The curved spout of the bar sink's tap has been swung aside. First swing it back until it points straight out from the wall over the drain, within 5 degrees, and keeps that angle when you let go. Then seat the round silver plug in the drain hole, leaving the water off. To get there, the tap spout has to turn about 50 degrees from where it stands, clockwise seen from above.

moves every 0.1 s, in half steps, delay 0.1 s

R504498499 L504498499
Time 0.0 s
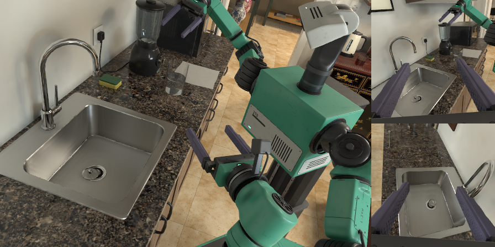C537 R506597510446550432418486555080e587617534 L532599379467508594594500533080e609638332

R492508500500504498500
R474522502501510496500
R450542506503518493500
R430560506502526489500
R418570509501532487500
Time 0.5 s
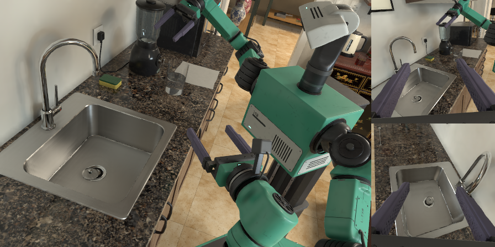C537 R498604511442553438423489562080e587617534 L532599379467508594594500533080e609637332

R412572510503534487500
R412572510503534487500
R414572510503534487500
R414574510503534487500e456486504
R414574510503534487500
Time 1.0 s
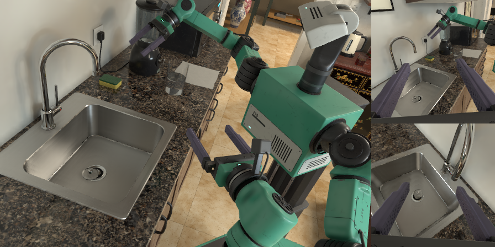C537 R474623513434562457443497582080e581614535 L532599379467508594594500533080e609637332

R414570510504534489500
R417570507504532489500
R420564502502526491500
R425558497501520494500
R430550492501514498500
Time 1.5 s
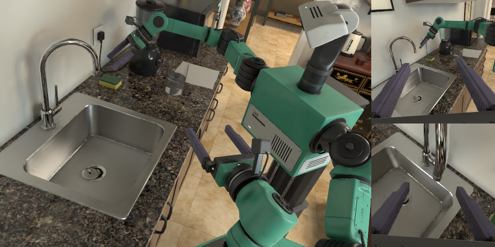C537 R451642514433570476466500594080e565609535 L532599379467508594594500533080e609637332

R433544487502508500500
R443536487502504500500
R456526488
R473514490
hold
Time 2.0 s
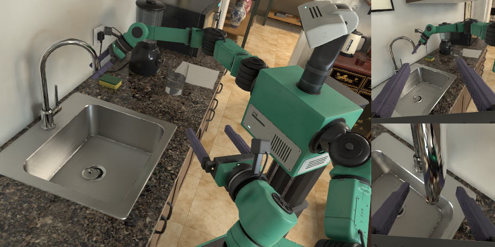C537 R435653511433572480471500596080e549609529 L531599379467508594594500533080e609637332

hold
R504496501
hold
R502498500500500500460 L502500500
R501498498500500500460
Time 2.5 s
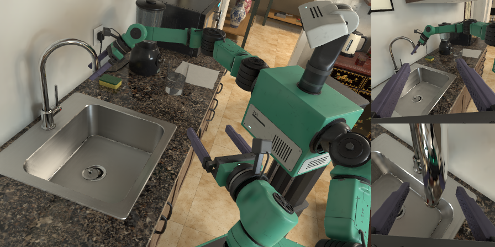C537 R435653511433571480471500596080e547609529 L532599379467508594594500533080e609637332

R501498498500500500460
R504496499500500502469
hold
hold
R505498497500502500497
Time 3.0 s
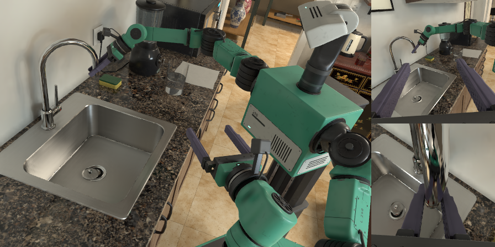C537 R435653511432571480471500596023e548609529 L532599379467508594594500533080e609637332

R514498482500506500500
R523498466500512500500
R529498448500516498508
R530498435500520498500
R524498429500522500500
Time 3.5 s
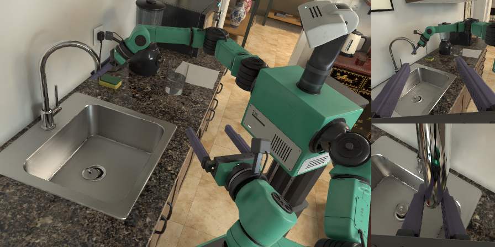C537 R439653503431571487481500598023e550608530 L532599379467508594594500533080e609637332

R520498428500522500500
R512498427500524500500
R505498427500524500500
R500498428500524500500
R494498432500522500500
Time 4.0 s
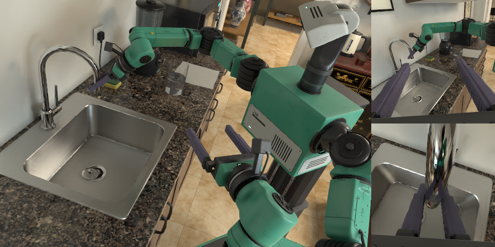C537 R442653486430571500500500600023e544607527 L532599379467508594594500533080e609637332

R493498444500516500500
R495498462500512500500
R500498482
hold
hold
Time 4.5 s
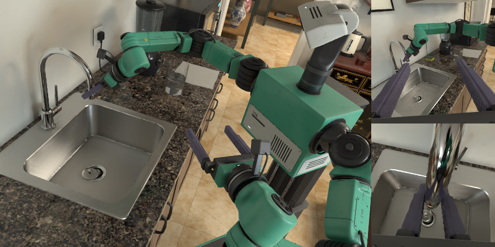C537 R441653474430571510515500599023e534608519 L531599379467508594594500533080e609637332

hold
R504498501500500500521
hold
hold
R502498500
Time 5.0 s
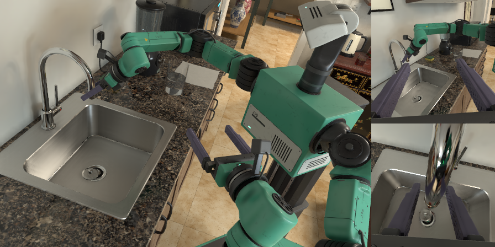C537 R441653474430571510514500599044e534608519 L532599379467508594594500533080e609637332

R506498499
R524498496
R548498495
R574502491
R586512488500498500500
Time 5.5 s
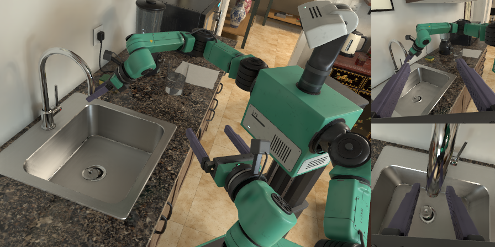C537 R447653473430571510514500599044e536608521 L531599379467508594594500533080e609637332

R569544488501496498500
R539578491501494496500
R504596493499494496500
R481600496499492496500
R471602499499492496500
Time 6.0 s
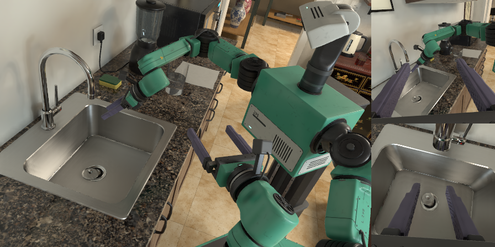C537 R458671470431572507510500600044e540609524 L532599379467508594594500533080e609637332

R471600499499492496500
R473598498499492496500e461518466
R475598500499492496500
R471594499500492498500
R475600500501492498500
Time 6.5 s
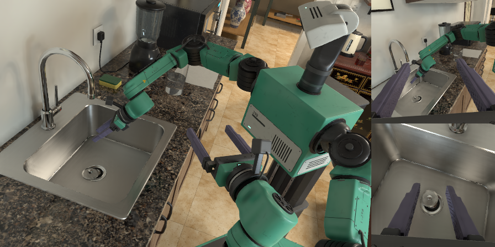C537 R449698470434575502503500600044e531614516 L532599379467508594594500533080e609638332

R477600499500494498500
R484600500500496498500
R489598498500496498500
R496590499e484550440
R498566500e490540449
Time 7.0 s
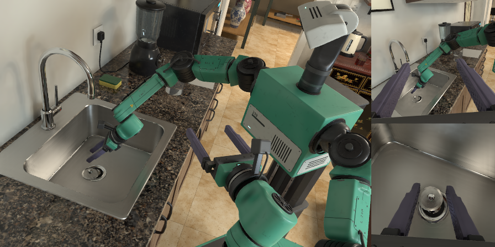C537 R444725469436577499498500600044e524626502 L532599379467508594594500533080e609637332

R500542500e496528464
R502518500
hold
hold
hold
hold
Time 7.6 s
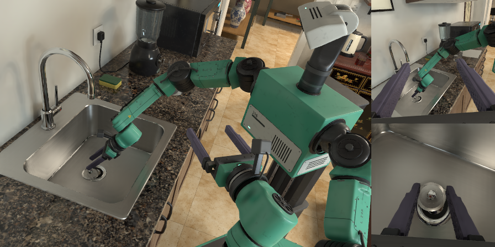C537 R444734469436577499498500600044e522632495 L532599379467508594594500533080e609638332

hold
R504498499
hold
R504496501
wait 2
R502500501
R504512499
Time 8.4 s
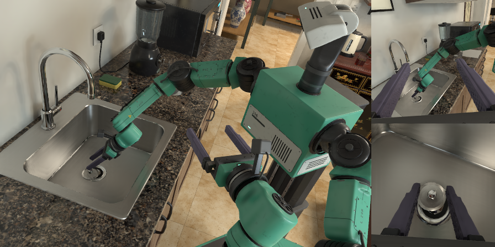C537 R444733469436577499498500600044e522632495 L532599379467508594594500533080e609638332

R504528499
R504536499
R504540499
R504534499
R502522500
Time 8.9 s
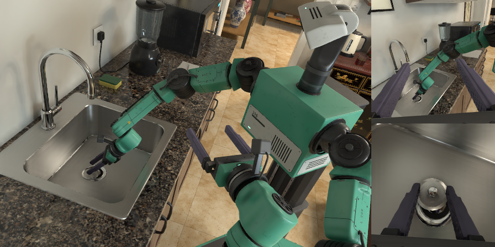C537 R444740469436577499498500600044e523638489 L532599379467508594594500533080e609638332

R502510501
hold
hold
R504496501500500500460
R504496501500500500460
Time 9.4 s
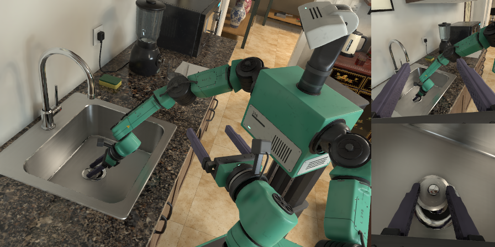C537 R444745469436577499498500600044e524641485 L532599379467508594594500533080e609638332

R504496499500500500460
R504498499500500500481
R504496499
R504486501
R502474501
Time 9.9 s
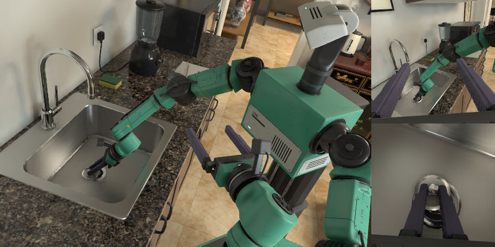C537 R444745469436577499498500600019e524641485 L532599379467508594594500533080e609638332

R504470501
R504474499
R504484499
hold
hold
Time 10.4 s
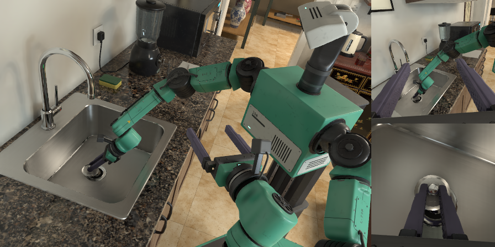C537 R444739469436577499498500600019e523636491 L532599379467508594594500533080e609638332

hold
hold
hold
R504496501
hold
hold
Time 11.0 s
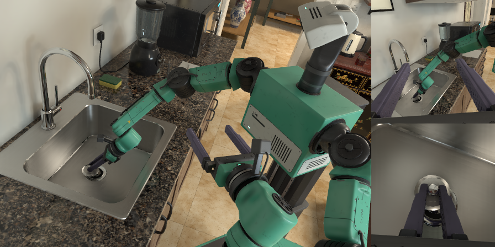C537 R444739469436577499498500600019e523636491 L532599379467508594594500533080e609638332

R504498501
hold
hold
R518502508
R532508515
R526518514
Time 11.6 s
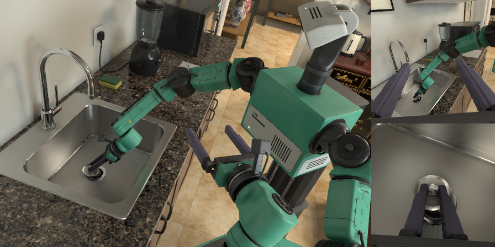C537 R445740470436577499498500600019e523636492 L532599379467508594594500533080e609638332

R514526507
R506524501
R504516499
R504508499
R504506499500500500500
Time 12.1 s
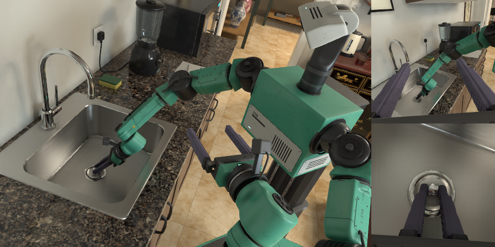C537 R448745472436576499498500600019e525639492 L532599379467508594594500533080e609638332

hold
hold
R500500500500500500500
hold
hold
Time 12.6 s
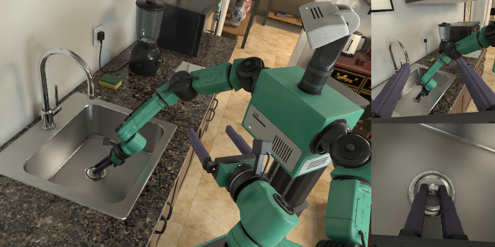C537 R448745472435576499498500600019e525640491 L532599379467508594594500533080e609638332

hold
R502498501
hold
hold
hold
R502498500500500500540
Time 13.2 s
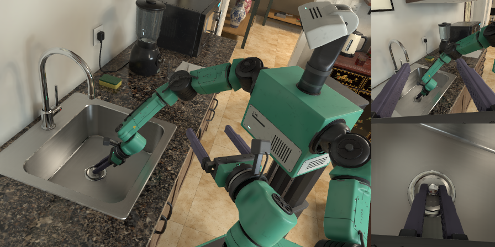C537 R448745472435576499498500600019e525640492 L532599379467508594594500533080e609638332

R502498500500500500540
R502498500500500500540
R502498500500500500540
R502498501500500500531
hold
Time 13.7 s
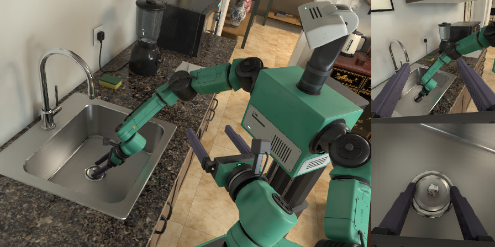C537 R448745472435576499498500600059e525640492 L532599379467508594594500533080e609638332

hold
R504486499
R506468499
R510440500
R519414502
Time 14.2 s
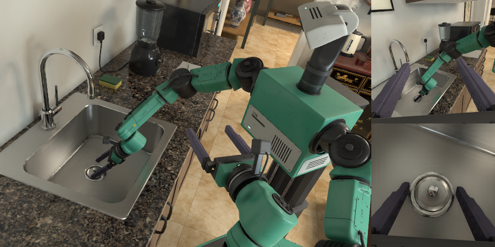C537 R448743472435576499498500600080e525637495 L532599379467508594594500533080e609638332

R531398501
R543394500499500502500
R547396499499500504500
R548402501
R541418501500500502500
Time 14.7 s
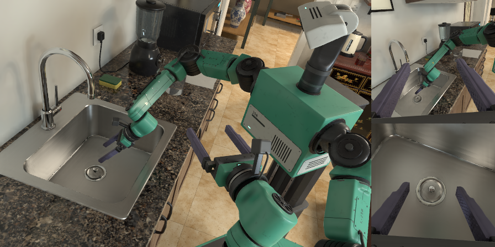C537 R457716472434575499498500600080e531622514 L532599379467508594594500533080e609638332

R531440499500500502500
R516466500
R506486501
hold
hold
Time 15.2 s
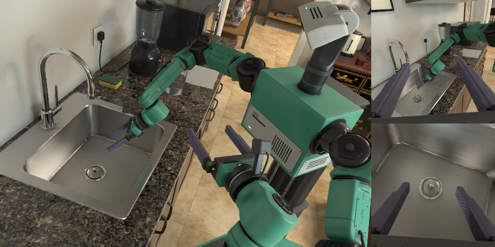C537 R464703472433574499498500600080e537615521 L532599379467508594594500533080e609638332

hold
hold
hold
hold
hold
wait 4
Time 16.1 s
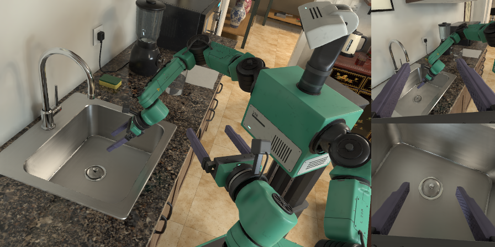C537 R463703472433574499498500600080e537615521 L532599379467508594594500533080e609638332

hold
hold
hold
hold
hold
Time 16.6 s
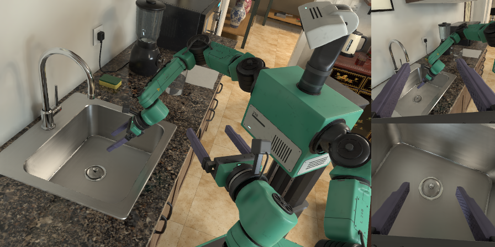C537 R463703472433574499498500600080e537615521 L532599379467508594594500533080e609638332

hold
hold
hold
hold
hold
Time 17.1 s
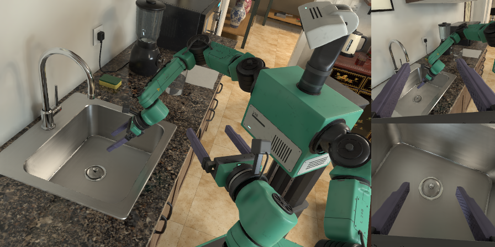C537 R463703472433574499498500600080e537615521 L532599379467508594594500533080e609638332

done
